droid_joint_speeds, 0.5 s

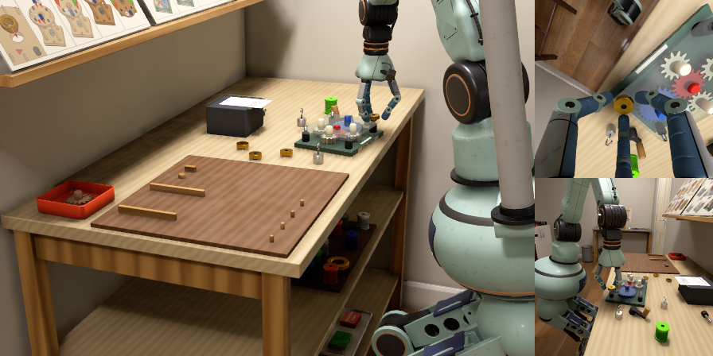R joints 52 14 119 13 40 -67, 232 -320 61, -1 0 -100, 100 8 -1, 38, tips 0 -27 147, 23 13 147, -23 13 147. Torso joints 155. Base. Camera -100 1387 554, 32 -88 -36, -94 -33 -1

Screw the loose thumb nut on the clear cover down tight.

[0.00, 0.00, 0.00, 0.00, 0.00, -2.15, 0.73, 0.000, 0.000, 0.000, 0.000, 0.000, 0.000, 0.000, 0.000, 0.000, 0.000, 0.000, 0.000, 0.000]
